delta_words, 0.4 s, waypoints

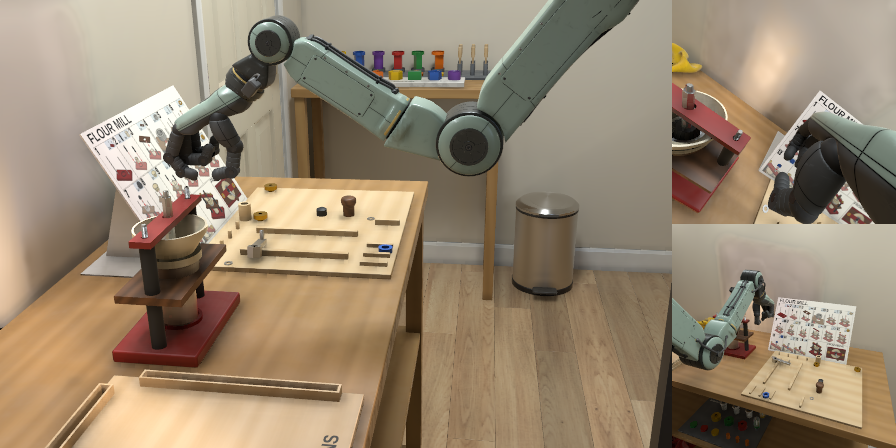R -230 394 1240, -2 100 -1, -98 -1 19, 11, tips 22 34 128, 23 77 130, 8 52 89, -14 48 79. Base. Camera 582, -1 36 93, 100 3 0

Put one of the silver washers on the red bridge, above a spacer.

R right 10 down 83 away 56 tipaway 1 open 2t500499500i500502500m500500500r500500500 B500500500
